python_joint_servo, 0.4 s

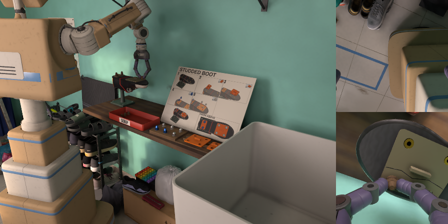R joints 122 31 -133 81 -68 30 51, 461 -349 941, 0 0 -100, 10 100 0, 8, tips 0 -12 146, 0 12 146. L joints 3 16 -35 120 34 -115 94, 272 218 727, 0 0 -100, 0 -100 0, 126, tips 0 75 146, 0 -74 147. Torso joints 460. Base. Camera -911 -860 1269, 91 24 -35, 25 -97 0
right.servo_j([2.136, 0.542, -2.320, 1.407, -1.193, 0.518, 0.891])
right.gripper.move(0.008)
right.move_thumb(0.000, -0.012, 0.146)
right.move_index(0.000, 0.012, 0.146)
left.servo_j([0.045, 0.282, -0.607, 2.092, 0.593, -2.006, 1.646])
left.gripper.move(0.126)
left.move_thumb(0.000, 0.075, 0.146)
left.move_index(0.000, -0.074, 0.147)
torso.move(0.460)
base.move(0.000, 0.000, 0.000)

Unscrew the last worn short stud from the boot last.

right.servo_j([2.138, 0.545, -2.321, 1.410, -1.190, 0.518, -0.052])
right.gripper.move(0.000)
right.move_thumb(0.000, 0.005, 0.136)
right.move_index(0.000, -0.015, 0.132)
left.servo_j([0.044, 0.282, -0.607, 2.091, 0.594, -2.004, 1.645])
